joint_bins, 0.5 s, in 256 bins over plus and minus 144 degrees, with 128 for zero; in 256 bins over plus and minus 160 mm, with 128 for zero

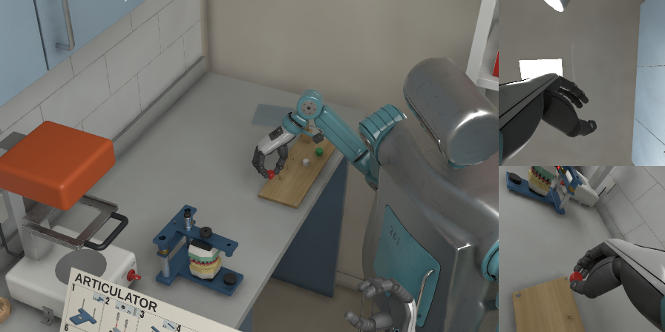R joints -22 17 75 127 59 -97 -27, 182 -540 992, 0 0 -100, 98 -19 0, 14, tips 15 33 124, 24 63 125, 6 62 125. L joints 0 8 -1 138 6 25 -5, 384 216 1344, 85 -7 52, 53 9 -84, 36, tips 15 -21 124, 24 -72 126, 6 -72 125. Torso joints 386. Base. Camera 841 831 2207, -31 -72 -62, -92 40 0

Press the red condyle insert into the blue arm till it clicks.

131 143 114 130 132 128 140 1 127 128 128 128 128 128 128 128 128 128 128 128 128 128 128 128 96 128 128 128 128 128 128 128 128 128 127 128 128 128
